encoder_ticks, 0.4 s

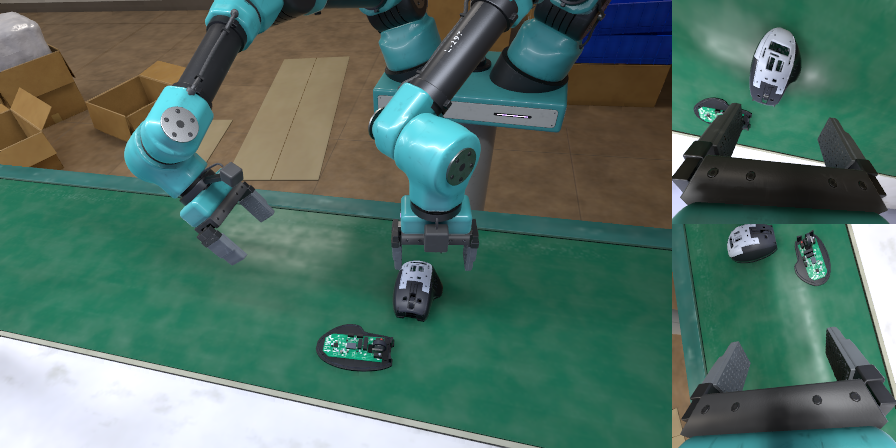R joints 5 63 45 20 76 78, 800 -242 142, -2 64 -77, 100 3 0, 94. L joints -18 61 72 -23 56 -133, 751 50 119, 0 0 -100, -25 97 0, 94. Camera 1246 134 648, -67 -32 -67, -35 93 -10
2104,2764,2560,2278,2911,2932,94,1846,2742,2864,1784,2688,534,94

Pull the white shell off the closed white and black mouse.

2104,2764,2560,2277,2911,2932,94,1834,2782,2826,1789,2685,364,94
